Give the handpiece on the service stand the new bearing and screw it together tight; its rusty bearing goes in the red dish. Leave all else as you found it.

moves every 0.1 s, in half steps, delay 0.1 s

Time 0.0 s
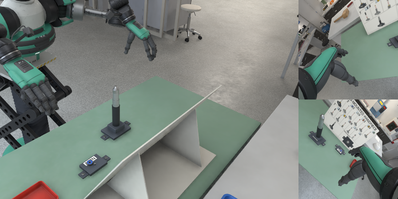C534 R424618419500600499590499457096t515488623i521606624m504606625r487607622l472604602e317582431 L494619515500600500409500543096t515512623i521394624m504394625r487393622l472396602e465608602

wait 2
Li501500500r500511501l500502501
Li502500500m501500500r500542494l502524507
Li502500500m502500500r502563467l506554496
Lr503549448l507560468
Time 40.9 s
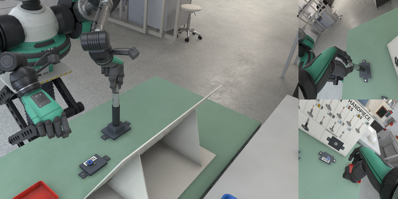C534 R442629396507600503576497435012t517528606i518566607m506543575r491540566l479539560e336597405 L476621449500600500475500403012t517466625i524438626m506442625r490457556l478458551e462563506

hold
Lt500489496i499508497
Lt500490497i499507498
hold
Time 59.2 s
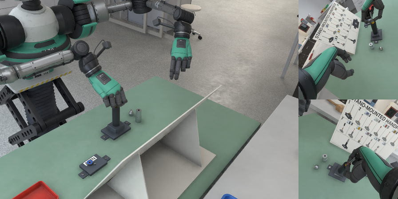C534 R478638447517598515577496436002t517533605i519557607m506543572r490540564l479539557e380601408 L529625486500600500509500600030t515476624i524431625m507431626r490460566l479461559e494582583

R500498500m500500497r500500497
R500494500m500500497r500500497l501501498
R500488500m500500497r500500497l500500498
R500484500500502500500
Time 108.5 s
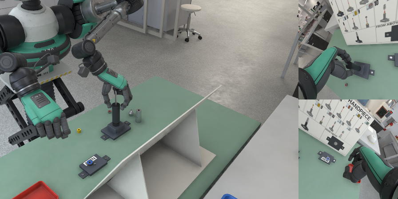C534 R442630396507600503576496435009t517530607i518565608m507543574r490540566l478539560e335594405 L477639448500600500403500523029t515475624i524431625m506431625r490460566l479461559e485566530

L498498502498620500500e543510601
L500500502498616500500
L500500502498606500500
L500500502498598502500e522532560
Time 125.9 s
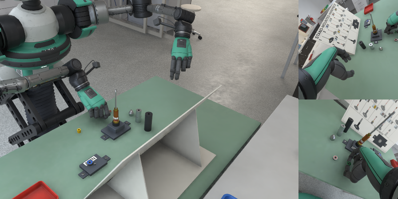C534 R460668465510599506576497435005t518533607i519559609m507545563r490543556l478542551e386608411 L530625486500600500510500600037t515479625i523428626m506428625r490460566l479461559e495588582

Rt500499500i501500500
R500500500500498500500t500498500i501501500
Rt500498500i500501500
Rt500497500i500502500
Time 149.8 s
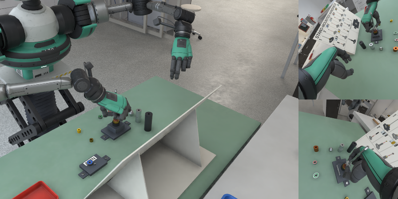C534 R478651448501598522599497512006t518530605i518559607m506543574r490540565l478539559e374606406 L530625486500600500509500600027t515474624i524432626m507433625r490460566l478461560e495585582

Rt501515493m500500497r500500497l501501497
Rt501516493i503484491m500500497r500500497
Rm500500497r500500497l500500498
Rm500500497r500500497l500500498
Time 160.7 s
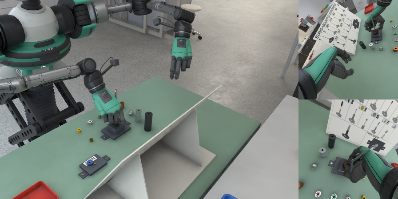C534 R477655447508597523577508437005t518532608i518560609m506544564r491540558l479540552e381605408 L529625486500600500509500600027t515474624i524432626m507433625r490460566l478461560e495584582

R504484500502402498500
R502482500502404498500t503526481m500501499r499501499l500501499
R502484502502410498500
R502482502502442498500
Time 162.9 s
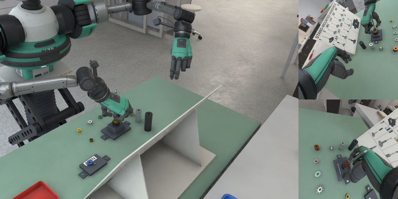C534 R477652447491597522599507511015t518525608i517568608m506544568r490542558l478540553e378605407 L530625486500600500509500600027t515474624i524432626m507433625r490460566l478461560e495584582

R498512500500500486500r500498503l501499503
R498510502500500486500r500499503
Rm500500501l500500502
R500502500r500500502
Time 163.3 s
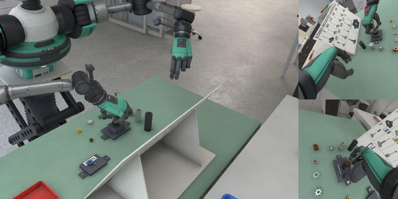C534 R478654448500598522599498511015t517526607i517568608m506544574r490539563l479539558e374607406 L529625486500600500509500600027t515474624i524432626m507433625r490460566l478461560e495584582

Rr500500502l500500501
Rr500501501
Rt500503500i500497500r500501501
R498498500500498500500t500505500i500494500
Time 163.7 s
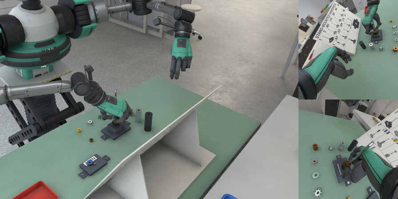C534 R478654447501598522599497511014t517526607i517567608m506543574r490540565l478539559e373607406 L530625486500600500509500600027t515474624i524432626m507433625r490460566l478461560e495584582

R500498500500496500500
Ri501494500
Rt500498500i501494500
Rt500497499i501494499
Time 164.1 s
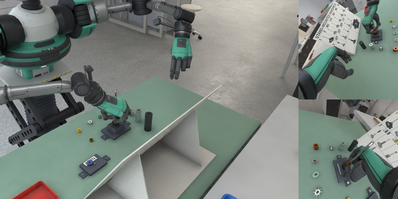C534 R478654447500598522599497513008t517530607i518561609m506543574r490540566l478539559e374607406 L529625486500600500509500600027t515474624i524432626m507433625r490460566l478461560e495584582

Rt501503498i501496497
Rt501511495i502491493m500500497r500500498l501501498
Rt502517492i503485490r500500497
Rt502517492i503485490m500500497r500500497l501501497
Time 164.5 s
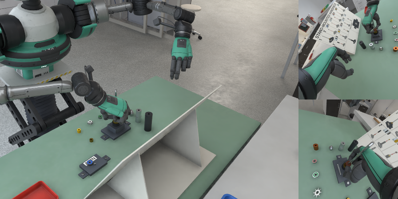C534 R478654447500598522599497513006t518531606i519559607m506544572r490540565l479539558e374607406 L530625486500600500509500600027t515474624i524432626m507433625r490460566l478461560e495584582

Rt502517492i503483491m500500497r500500497
Rm500500497r500500497l500500498
Rt502517491i504483490m500500497r500500497l500500498
R500498502i504482489m500500497r500500497l500500498
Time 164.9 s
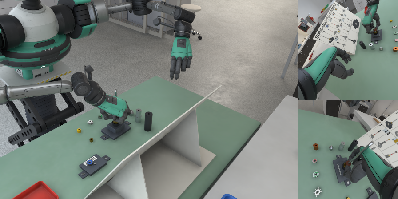C534 R478654447500598522599497513005t518532607i518559608m506544568r490540561l479540555e374607406 L529625486500600500509500600027t515474624i524432626m507433625r490460566l478461560e495584582

R500494502
R500488502500502500500m500500497r500501497l500501498
R500482502
R500478502
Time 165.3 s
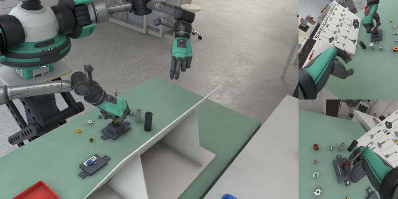C534 R478654447500598522599497512005t517532607i518559608m506544565r491541558l479541553e374607406 L530625486500600500509500600027t515474624i524432626m507433625r490460566l478461560e495584582

R500468502t502517489m500501498r499501499l500501499
R500456502
R500436502
R500428502r500502499
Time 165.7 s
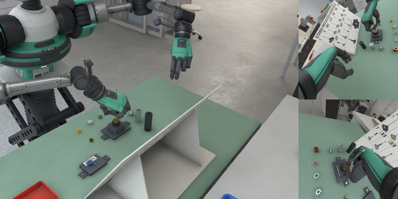C534 R478646448500597522599497512005t517532607i518559609m506545563r490542557l478542551e374604406 L530625486500600500509500600027t515474624i524432626m507433625r490460566l478461560e495584582

R500426500
R500428500
R498430502
R498434502
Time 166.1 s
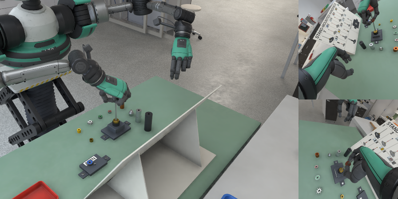C534 R478633448501598522599497512005t517532607i518559609m506545563r490543556l478542551e374599406 L530625486500600500509500600027t515474624i524432626m507433625r490460566l478461560e495584582

R500448500
R500464500
hold
R498490500
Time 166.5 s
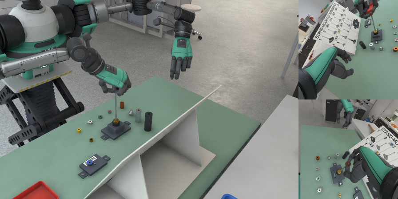C534 R478626448501598522599497512005t517532607i518559609m506545563r490543556l478542551e375596406 L530625486500600500509500600027t515474624i524432626m507433625r490460566l478461560e495584582

hold
hold
R498490500
R498486500
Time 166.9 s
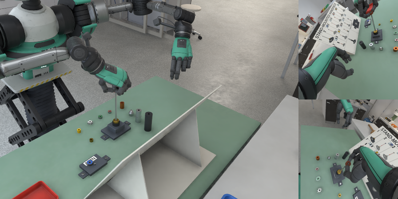C534 R478626448501598522599497512005t517532607i518559609m506545563r490543556l478542551e375596406 L530625486500600500509500600027t515474624i524432626m507433625r490460566l478461560e495584582

R500484502
R500484502
R498486500
R498492500
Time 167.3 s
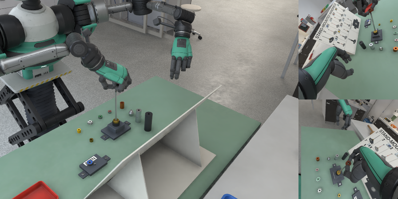C534 R478623448501598522599496512004t518533606i518559609m506545563r490543556l478542551e376595406 L529624486500600500509500600027t515474624i524432626m507433625r490460566l478461560e495584582

R498500500
R500500500t500515491
hold
hold
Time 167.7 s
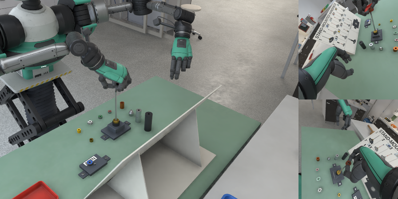C534 R478622448501598522599497512004t517533605i518560609m506545563r490543556l478542551e376595406 L530625486500600500509500600027t515474624i524432626m507433625r490460566l478461560e495584582

R498498502
hold
hold
hold
R495492495500504500500t501512494i503484490
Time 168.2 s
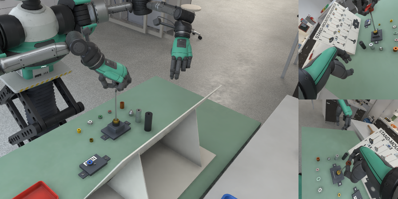C534 R477622448501598522599497512004t517533605i518560609m506545563r490543556l478542551e376595406 L530625486500600500509500600027t515474624i524432626m507433625r490460566l478461560e495584582

R490486485498510500500t501509496i503486492
R479486464498520500500t501507496i502488493e471486492
R469494445498528502500t501506497i500489494e452484488
R464500434496534502500t501505497i499490494
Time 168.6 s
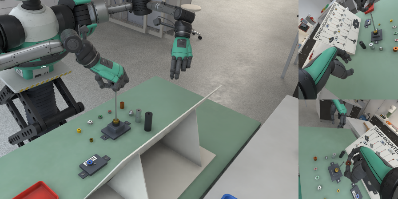C534 R473620441503598521600497498005t517533606i520560609m506545563r490543556l478542551e369593404 L530625486500600500509500600027t515474624i524432626m507433625r490460566l478461560e495585582

R461504430496536502500i500490494
R461508432496536502500t501504498i501491495
R462514434497536504500
R464518436497536504500t500504498
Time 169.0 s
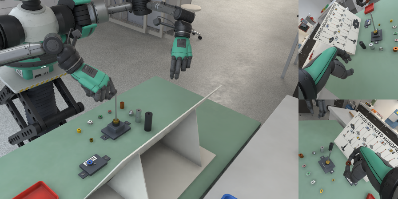C534 R466621428506598518597499475005t517532606i518560609m506545563r490543556l478542551e361592403 L529624486500600500509500600027t515474624i524432626m507433625r490460566l478461560e495585582

R464522440496536502500
R464528440496536502500
R466532440497536504500t500504497
R466532440497536504500
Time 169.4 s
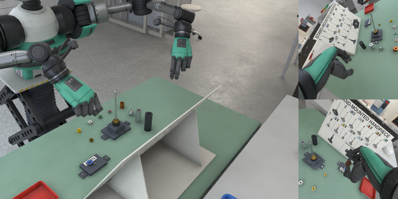C534 R457628413508599513585500447005t517532606i519560609m506545563r490543556l478542551e350594403 L529625486500600500509500600027t515474624i524432626m507433625r490460566l478461560e495585582

R466532440496536502500
R466534440496536502500
R464534440496536502500
R466534440496536502500
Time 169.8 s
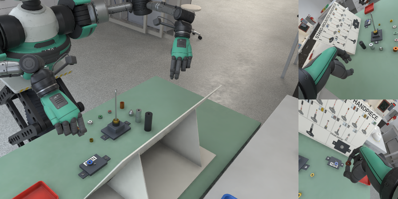C534 R451634401509599509570500428005t517532606i519560609m506545563r490543556l478542551e345595403 L530625486500600500509500600027t515474624i524432626m507433625r490460566l478461560e495585582

R466534440497536504500
R466534440497536504500e488500501
R466534440496536502500
R466532440494536503500
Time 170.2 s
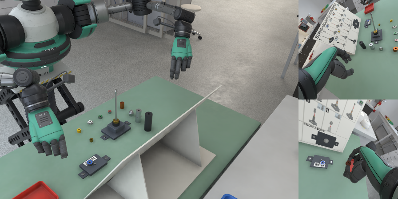C534 R443642388509599505548500412005t517532606i519560609m506545563r490543556l478542551e342597404 L530625486500600500509500600027t515474624i524432626m507433625r490460566l478461560e495585582

R464534440497538504500
R466532440496538502500
R468534439496536502500
R469532441496534502500
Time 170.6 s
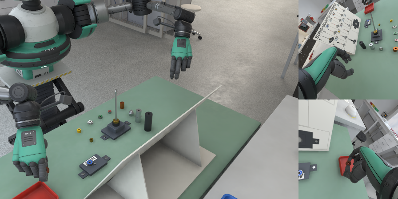C534 R436649375508600500522499403005t517532606i519560609m506545563r490543556l478542551e341598404 L529625486500600500509500600027t515474624i524432626m507433625r490460566l478461560e495585582

R469530445496532502500
R475524459496526502500
R485514474498518502500
R493506489
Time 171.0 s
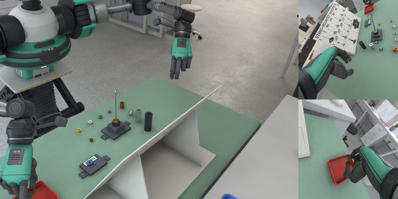C534 R430655365506600497501497400005t517532606i519560609m506545563r490543556l478542551e342600404 L529625486500600500509500600027t515474624i524432626m507433625r490460566l478461560e495585582

R498500496498502500500
hold
hold
R502514502
